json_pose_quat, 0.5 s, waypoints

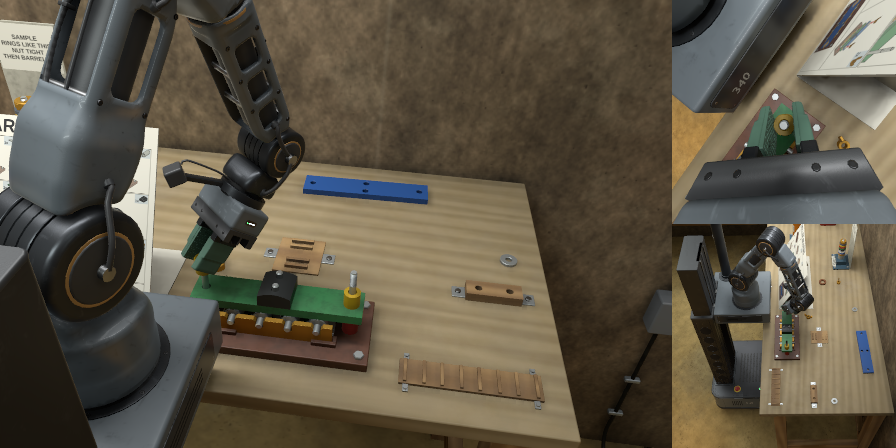R 265 -54 974, -45 46 -76, 71 71 0, 23. Base. Camera -349 -308 1522, 80 9 -60, 13 -99 3
{"arm": {"position": [0.265, -0.054, 0.974], "rotation": [0.317, -0.360, -0.867, -0.133], "gripper": 0.023}, "base": [0.000, 0.000, 0.000]}

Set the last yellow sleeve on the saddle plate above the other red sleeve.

{"arm": {"position": [0.265, -0.053, 0.946], "gripper": 0.014}}
